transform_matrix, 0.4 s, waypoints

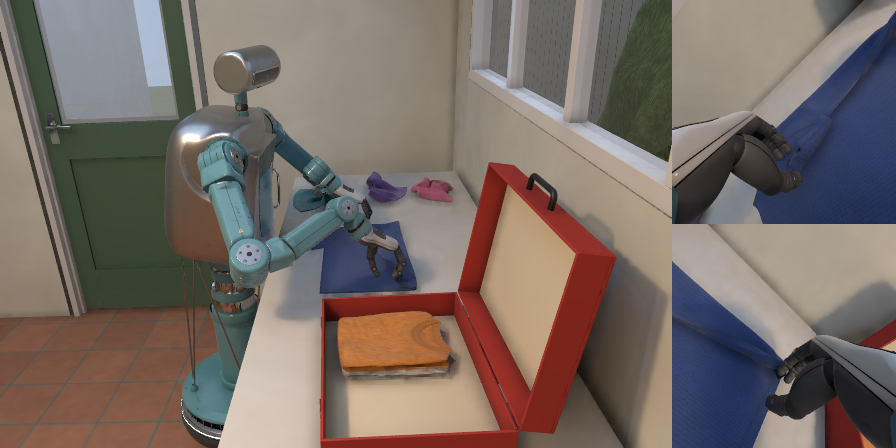R 512 -264 51, 3 0 -100, 100 7 3, 32, tips 15 25 124, 21 73 125, 4 70 125. L 419 82 54, 9 1 -100, -99 -7 -9, 29, tips 15 -25 124, 21 -68 125, 4 -69 125. Base. Camera 518 -1607 749, -9 92 -38, 100 8 -5
right matrix: -0.068 0.997 0.028 0.512 0.998 0.068 0.001 -0.264 -0.001 0.028 -1.000 0.051; gripper: 0.032; thumb: 0.015 0.025 0.124; index: 0.021 0.073 0.125; middle: 0.004 0.070 0.125
left matrix: 0.071 -0.993 0.093 0.419 -0.998 -0.070 0.005 0.082 0.001 -0.094 -0.996 0.054; gripper: 0.029; thumb: 0.015 -0.025 0.124; index: 0.021 -0.068 0.125; middle: 0.004 -0.069 0.125
base: 0.000 0.000 0.000

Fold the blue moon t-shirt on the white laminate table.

right matrix: -0.067 0.994 -0.084 0.460 0.998 0.066 -0.004 -0.268 0.001 -0.084 -0.996 0.182; gripper: 0.029; index: 0.021 0.069 0.125; middle: 0.004 0.069 0.126
left matrix: 0.070 -0.994 -0.082 0.434 -0.998 -0.069 -0.003 0.090 -0.002 0.082 -0.997 0.183; thumb: 0.015 -0.024 0.124
